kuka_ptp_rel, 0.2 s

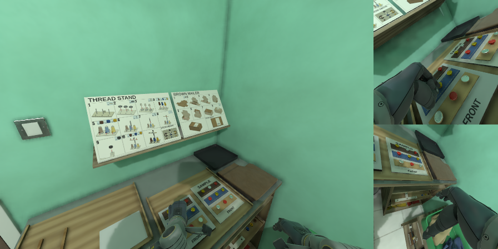R joints 93 15 -56 135 22 -101 -4, 343 -364 108, 5 -4 -100, 95 -31 6, 96, tips 15 -12 123, 21 106 124, 4 106 125, -13 107 122, -28 104 102. L joints 13 35 -73 96 -14 -74 66, 523 -37 46, 34 -10 -93, -94 2 -35, 0, tips 21 -44 80, 17 -49 125, 6 -44 74, -10 -40 66, -23 -38 59. Torso joints 533. Base. Camera 122 -10 637, 94 -10 -33, -10 -99 0

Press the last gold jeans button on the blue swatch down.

R: PTP_REL {A1 -0.27, A2 0.34, A3 0.03, A4 -0.11, A5 0.07, A6 -0.05, A7 0.35}
L: PTP_REL {A1 0.81, A2 -0.20, A3 -1.32, A4 -0.52, A5 -0.33, A6 0.82, A7 0.91}
